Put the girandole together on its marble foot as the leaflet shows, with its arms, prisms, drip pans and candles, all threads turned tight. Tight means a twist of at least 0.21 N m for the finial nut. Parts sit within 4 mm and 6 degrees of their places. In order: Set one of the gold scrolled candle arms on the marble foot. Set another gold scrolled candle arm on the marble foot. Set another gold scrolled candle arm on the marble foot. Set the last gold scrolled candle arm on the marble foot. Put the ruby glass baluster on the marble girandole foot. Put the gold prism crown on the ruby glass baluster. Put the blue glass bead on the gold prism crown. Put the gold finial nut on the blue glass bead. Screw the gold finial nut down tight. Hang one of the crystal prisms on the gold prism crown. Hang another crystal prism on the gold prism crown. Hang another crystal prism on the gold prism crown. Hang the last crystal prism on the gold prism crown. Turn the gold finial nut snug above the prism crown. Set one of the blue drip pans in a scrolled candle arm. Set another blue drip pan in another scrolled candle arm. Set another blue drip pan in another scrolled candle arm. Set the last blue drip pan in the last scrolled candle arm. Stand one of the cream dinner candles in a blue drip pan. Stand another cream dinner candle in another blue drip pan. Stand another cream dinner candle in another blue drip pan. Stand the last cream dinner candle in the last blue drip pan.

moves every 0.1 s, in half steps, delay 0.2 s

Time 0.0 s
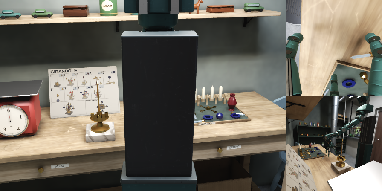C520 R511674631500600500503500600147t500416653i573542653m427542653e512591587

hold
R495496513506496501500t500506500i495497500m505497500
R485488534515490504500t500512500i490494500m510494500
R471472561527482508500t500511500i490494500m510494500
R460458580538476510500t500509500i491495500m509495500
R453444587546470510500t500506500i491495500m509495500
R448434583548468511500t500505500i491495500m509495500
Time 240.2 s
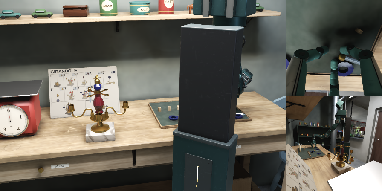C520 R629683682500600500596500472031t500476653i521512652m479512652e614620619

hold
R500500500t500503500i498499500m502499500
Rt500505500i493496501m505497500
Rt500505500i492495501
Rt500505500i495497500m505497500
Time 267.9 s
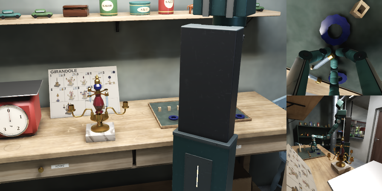C520 R577683682500600501598500521016t500483653i511506651m483510653e591625619

R501454502
R500446500
R500452500498500501500
R500470500
hold
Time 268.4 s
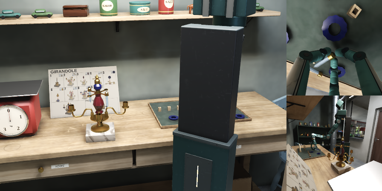C520 R577674682500600501598500521015t500483653i510506651m483510653e591624620

hold
R500500500
R497498502502500499500
R476494514507498493500
R449488527512496485500
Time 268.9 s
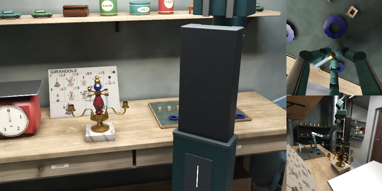C520 R577672682499600500598501521015t500483653i510506651m483510653e591624620

R416478540520492479500
R392470547528490477500
R378462544533490478500
R375456536537490480500
R374450525538488484500
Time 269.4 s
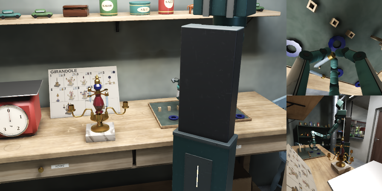C520 R558667692515597517595481525015t500483653i510506651m483510653e577621623

R376446516535488488500
R376444506534488494500
R376442499534488496500
R378438491535488498500
R381436481533488499500
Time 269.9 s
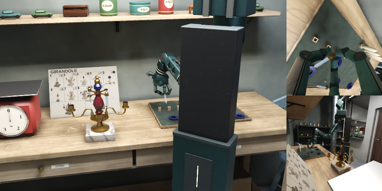C520 R525653698523584549589462524015t500483653i510506651m483510653e558618620

R384434472533488502500m506498498
R387434465532488505500m506498498
R392434457530488509500m506498498
R394430451528488510500m506498497
R397430444528486510500m506498497
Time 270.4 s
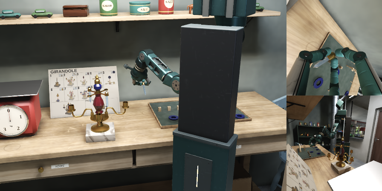C520 R497637693517568572587456521015t500483653i510506651m483510653e546615613

R401432439528486510500m506498497
R408432432527486511500m506498498
R411430425525486512500m506498498
R416430419523486513500m506498498
R420432414523486516500m506498498
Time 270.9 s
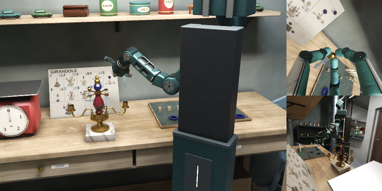C520 R467616677500546589589459521015t500483653i510506651m483510653e533612600

R426434408523486516500m506498498
R431436402520486515500m506498498
R437440395519486514500m507498498
R443444391517486515500m507498498
R451454384517486515500m507498497
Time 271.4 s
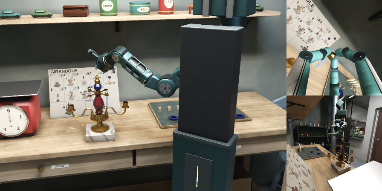C520 R446598653484526595591466525015t500483653i510506651m483510653e526610587

R457466379515486512500m507498497
R471498378513490505500m506498497
R483528381510494501500m506498497
R496560404507498496500m506498497
R504576437504500495500m506498498
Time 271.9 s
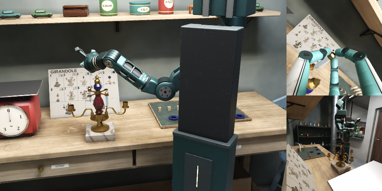C520 R435589625472512595591471530015t500483653i510506651m484509653e524610574

R504572471502502496500m506498498
R503554493m506498498
R501528502m506498498
Rm506498498
R502500499499500498500m507498498
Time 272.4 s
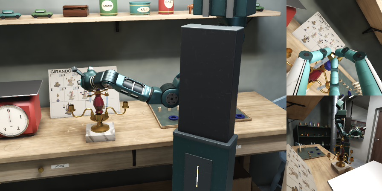C520 R435606610472510596590467529015t500483653i510506651m483510653e529614566

R502500499m507498497
Rm507498497
R501500502501500502500m506498497
R500506500505500504500m506498498
R499512498508500504500m506498498
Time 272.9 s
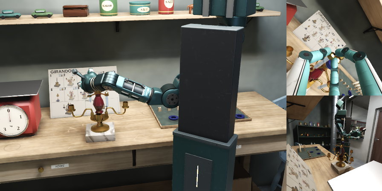C520 R435607610472510596590467529015t500483653i510506651m484509653e529615567

R501524497507500503500m506498498
R502530499501500502500m507498497
R501522502483496497500m507498497
R501510504464492490500m507498497
R500502507455490487500m506498498
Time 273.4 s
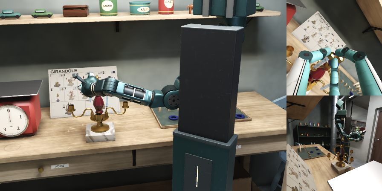C520 R435611609472506596591468528015t500483653i510506651m483510653e531616566

R500502507455490487500m506498498
R499502506452490486500m506498498
R497506507448490484500m506498497
R497506507447488485500m506498497
R498506508447488485500m506499498
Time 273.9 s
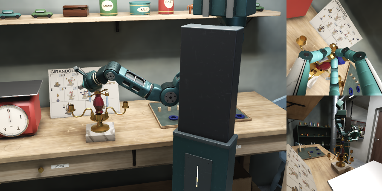C520 R435614611468543584584473546015t500483653i510506651m484509653e528613572

R498508508447488485500m506499498
R497512507447490485500m506499498
R497514507447490485500m506499498
R497512507449490486500m506499498
R499506506467492491500m506499498
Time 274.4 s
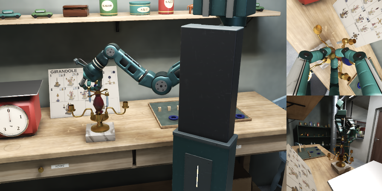C520 R434618612470583547575491565015t500483653i510506651m484509652e520602587

Rm506499498
R501500497m506499498
Rm506499498
Rm506499498
Rm506499498
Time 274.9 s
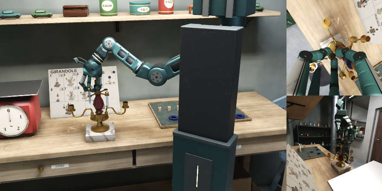C520 R434620612473592528572500569015t500483653i510506651m484509652e518598592

Rm506499498
Rm506499498
Rm506499498
Rm506499498
Rm506499498
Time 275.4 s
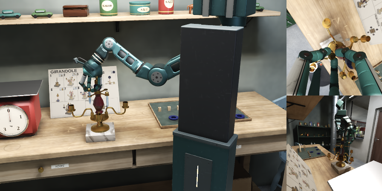C520 R434620612473592528572500569015t500483653i510506651m484509652e518598592

Rm506499498
Rm506499498
Rm506499498
Rm506499498
Rm506499498
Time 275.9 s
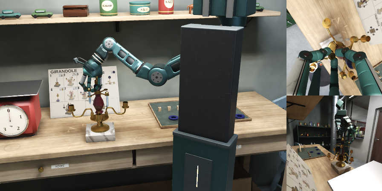C520 R434620612473592529572500569015t500483653i510506651m484509652e518598592

Rm505499498
Rm505499498
Rm505499498
Rm505499498
Rm505499498
Rt500504498m505499498
Rm505499498
Rm505499498
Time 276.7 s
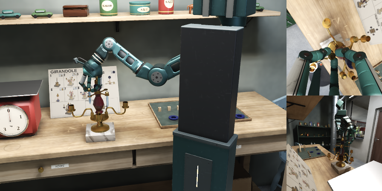C520 R434620612473592529572500569015t500483653i510506651m484509652e518598592

Rm505499498
Rm505499498
Rm506499498
Rm506499498
Rm506499498
Rm505499498
Rm505499498
R500510500503500501500m505499498
R501520497508500502500m506499498
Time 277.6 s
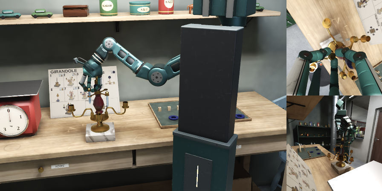C520 R434620612473592529572500569015t500483653i510506651m484509652e518598592

R501524497m506499498
R501520497m506499498
R502514499m506499498
Rm506499499
R500502500m505499499
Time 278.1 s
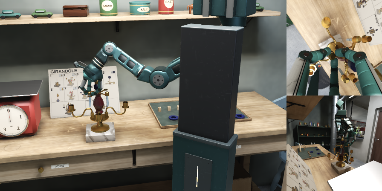C520 R434624612472591532572498569014t500483653i510506651m484509652e520601591

Rm505499499
Rm505499498
Rm505499498
Rm504499498
Rm504499499
Rm504499499
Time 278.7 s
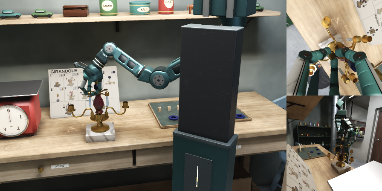C520 R434624612472591532572498569014t500483653i510506651m484509652e520601591

hold
hold
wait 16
Rt500502499m502499499
Rt500501500m501500500
Rt500499500i501501500m499500500
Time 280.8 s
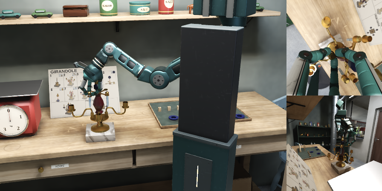C520 R434624612472591532572498569014t500483653i510506651m484509652e520601591

Rt500499500i502501500m498501500
Rt500498499i503502500m497502500
Rt500498499i503502500
Rt500496499i503502500m494503501
Rt500497500m494504501
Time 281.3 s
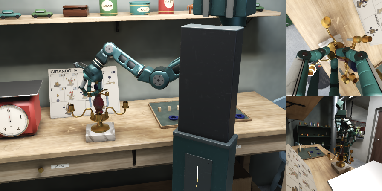C520 R434625612472591532572498569019t500479653i512507651m484509651e520601591

Rt500499500m493504501
Ri503502500m496502501
R502488499i504502501m501499501
R504466495i504502501
R507438493501502502500t500499500i504502501
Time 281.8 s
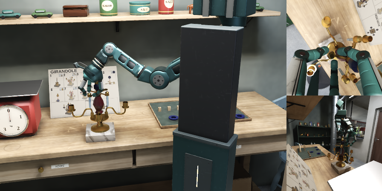C520 R434625612472591532572498569028t500477652i516509651m478513652e520601591

R513414494499502506500i503502501
R522402512495506511500
R537398545494514516500
R554422577492520517500
R567462602493526514500
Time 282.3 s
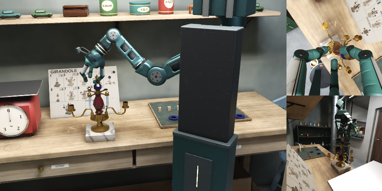C520 R439602614467589531576505565030t500476652i520512652m480512653e518597594

R575504611494530509500
R580532608494532502500
R585548597493530497500
R588556588492530496500
R593562580492530496500
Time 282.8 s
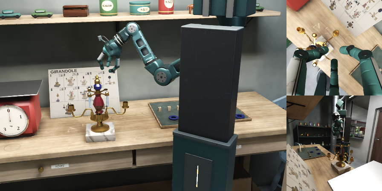C520 R457602639468589534588514545030t500476652i520512652m480512653e526602605

R596566575491530497500
R602566569489528495500
R605566559489528495500
R608568553489530495500
R612568545488532493500
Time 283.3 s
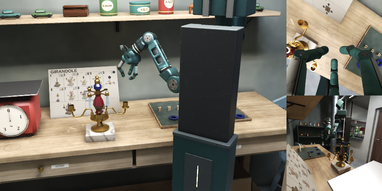C520 R486620661481593532598514517030t500476652i520512652m480512653e547616613

R616566535487532495500
R618566529488532496500
R620566520488532496500
R622564512488532496500
R624564501486534497500
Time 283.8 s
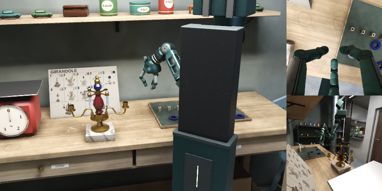C520 R513636669492596526599511490030t500476652i520512652m480512653e562625611

R623562492484534498500
R622562480484536498500
R621560472484536498500
R618560464486536500500
R615560456486536500500
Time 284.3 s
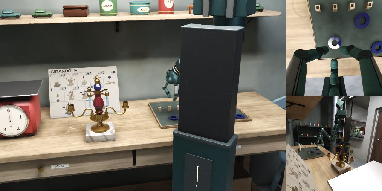C520 R546653666499599514591507458030t500476652i520512652m480512653e578633601

R607562455486532500500
R593560459488526501500
R575556471493520500500
R550546485496510498500
R529532497
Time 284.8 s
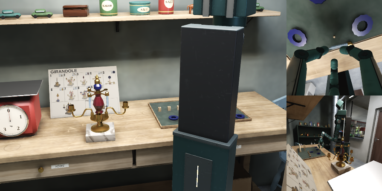C520 R574669655499600502575502434030t500476652i520512652m480512653e588638583

R513514501
R503504501
R500500500500500500500
hold
hold
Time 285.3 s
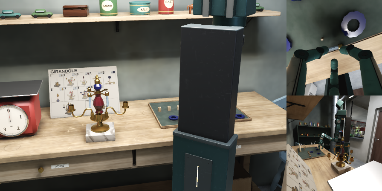C520 R580675654500600500573500432030t500476652i520512652m480512653e589638579

R517504500500506500500
R534512501500510500500
R537522501500512500500
R530530502500512500500
R516532502500508500500
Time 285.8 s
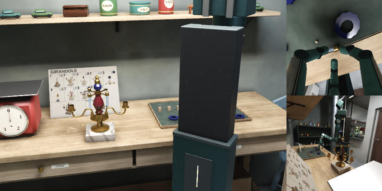C520 R584677654500600500570500429030t500476652i520512652m480512653e589638579

R504530499
R500518500
hold
hold
Rt500502500i498499500m503498499
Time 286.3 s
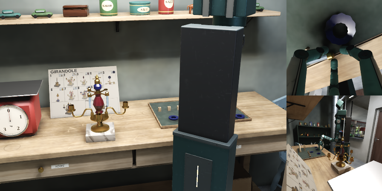C520 R587683654500600500567500425030t500476652i520512652m480512653e589638577

Rt500508500i496498500m505497499
Rt500505500m505497500
Rt500505500i496498500m499500500
R500500500t500499500i496498500
Ri496498500
Rt500504498i497499498m506496498
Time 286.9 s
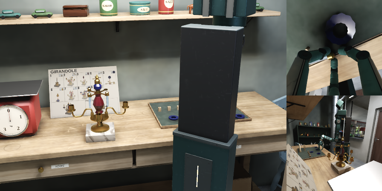C520 R587683654500600500567500425022t500481653i515509652m481511653e589638577

Ri498499498m507496498
hold
hold
hold
hold
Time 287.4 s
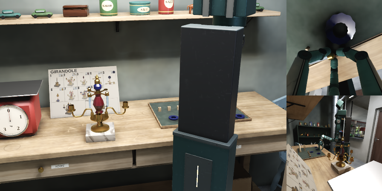C520 R587683654500600500567500425017t500482652i512507650m483510652e589638577

R501478502
R500454500
R500446500
R500452500
R500470500
hold
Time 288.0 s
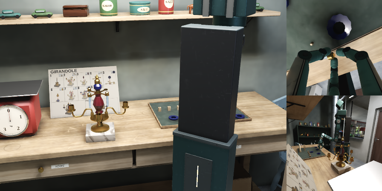C520 R587673654500600501567501425016t500482652i512507650m484509652e589638580

hold
hold
R489494512503490498500
R478488525508476494500
R464482539513462494500
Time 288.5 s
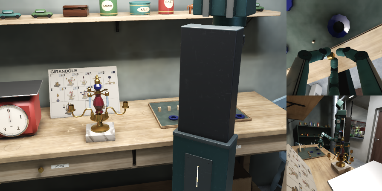C520 R586671655500600501568501427016t500482652i512507650m484509652e589638581

R450476548517452493500
R439470553522446493500
R433468550523444494500
R428464546523444494500
R424462544525446495500m502497498
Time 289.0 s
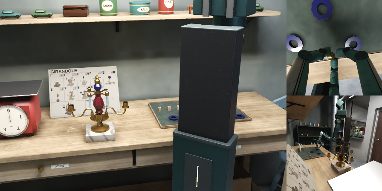C520 R575666667504599516591504458016t500482652i512507650m484509652e589637588

R417460541527446497500m502497498
R413458535525446498500m502497499
R406456529526446499500m502497499
R404454526527446501500m502497499
R401452518527446501500m503497499
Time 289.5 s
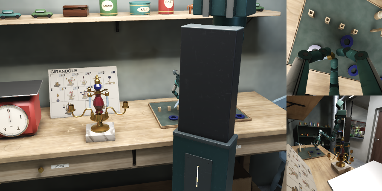C520 R550654679492591540599503513017t500482652i512507650m484509652e583633601

R397448512528446503500m503497499
R396446503529448504500m502497499
R393444495528448505500m502497498
R392442486528446505500m502497498
R390440480529446507500m502496498
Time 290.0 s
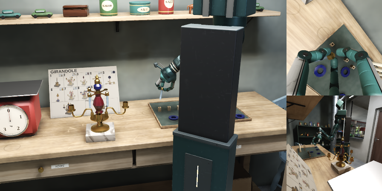C520 R522640682467578553581495558017t500482652i512507650m484509652e575629609

R392438472530448509500m502496499
R394438465528450510500m502497499
R398438456528450513500m502496499
R399438447528450513500m502496499
R405438441528450513500m502496499
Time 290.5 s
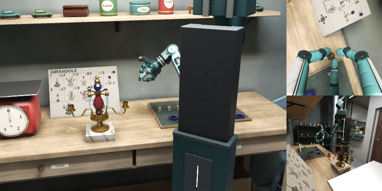C520 R492623674437560549547480586017t500482652i512507650m484509652e564623614

R408438434527450515500m502496499
R412440427526450517500m502496499
R416442422527450518500m502496499
R421446416525450519500m502496498
R428458411523452520500m502496498
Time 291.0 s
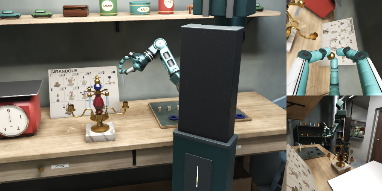C520 R467606655412540527510460591017t500482652i512507650m484509652e553617616

R440482418521458520500m502496498
R456508431517466518500m502496499
R475528459509480510500m501496499
R492536484m501496499
R501524497500498500500m502496499
